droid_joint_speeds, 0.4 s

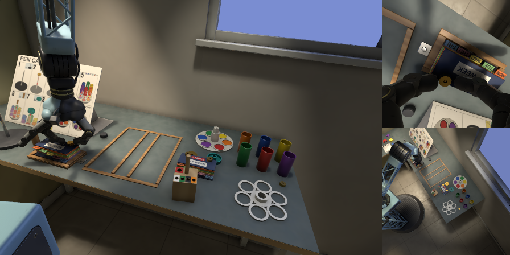R joints 6 47 23 115 -31 22 -61, 625 156 855, -1 9 -100, -19 98 9, 24, tips 0 -25 158, 30 125 157, 0 23 160, -30 124 157. Torso joints 581. Camera 55 -239 1268, 88 -4 -48, 1 -100 9

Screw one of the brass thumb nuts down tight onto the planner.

[-0.01, 0.02, -0.01, -0.01, -0.01, -0.01, 0.00, 0.91, 0.000, 0.012, 0.000, 0.000, 0.000, 0.000, 0.000, -0.011, 0.000, 0.000, 0.000, 0.000, 0.000]
